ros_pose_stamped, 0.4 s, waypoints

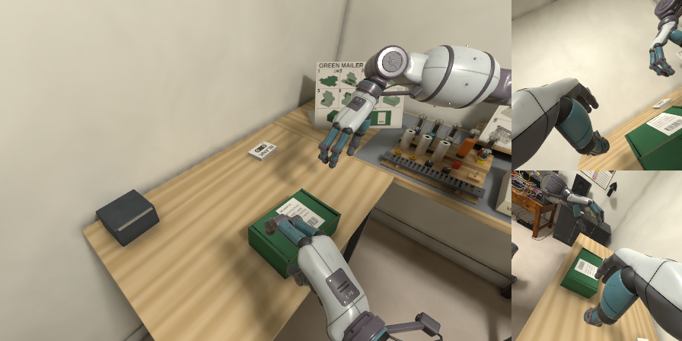R 599 -292 198, 1 8 -100, 17 98 8, 74, tips 21 10 153, 30 105 155, 5 105 155. L 532 52 197, 76 -19 -62, -60 15 -79, 74, tips 21 -11 153, 30 -105 154, 6 -105 154. Base. Camera 398 292 615, 51 -57 -64, -74 -67 0
right_pose: {position: {x: 0.5992, y: -0.2922, z: 0.1983}, orientation: {x: 0.086, y: 0.995, z: 0.041, w: 0.004}}
right_gripper: {position: 0.0742}
right_thumb: {thumb_x: 0.0212, thumb_y: 0.0104, thumb_z: 0.1535}
right_index: {index_x: 0.0301, index_y: 0.1051, index_z: 0.1548}
right_middle: {middle_x: 0.0054, middle_y: 0.1050, middle_z: 0.1546}
left_pose: {position: {x: 0.5321, y: 0.0520, z: 0.1970}, orientation: {x: -0.555, y: 0.707, z: -0.345, w: 0.269}}
left_gripper: {position: 0.0738}
left_thumb: {thumb_x: 0.0211, thumb_y: -0.0110, thumb_z: 0.1534}
left_index: {index_x: 0.0295, index_y: -0.1052, index_z: 0.1543}
left_middle: {middle_x: 0.0057, middle_y: -0.1051, middle_z: 0.1543}
base: {forward: 0.0000, left: 0.0000, turn_left: 0.000}

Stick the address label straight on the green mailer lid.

right_pose: {position: {x: 0.5937, y: -0.3162, z: 0.2073}, orientation: {x: 0.091, y: 0.995, z: 0.045, w: 0.005}}
right_gripper: {position: 0.0738}
right_thumb: {thumb_x: 0.0215, thumb_y: 0.0109, thumb_z: 0.1534}
right_index: {index_x: 0.0293, index_y: 0.1054, index_z: 0.1547}
right_middle: {middle_x: 0.0053, middle_y: 0.1051, middle_z: 0.1545}
left_pose: {position: {x: 0.5326, y: 0.0520, z: 0.1973}, orientation: {x: -0.555, y: 0.707, z: -0.345, w: 0.270}}
left_gripper: {position: 0.0740}
left_thumb: {thumb_x: 0.0212, thumb_y: -0.0107, thumb_z: 0.1534}
left_index: {index_x: 0.0295, index_y: -0.1049, index_z: 0.1542}
left_middle: {middle_x: 0.0057, middle_y: -0.1053, middle_z: 0.1543}
base: {forward: 0.0000, left: -0.0001, turn_left: 0.000}
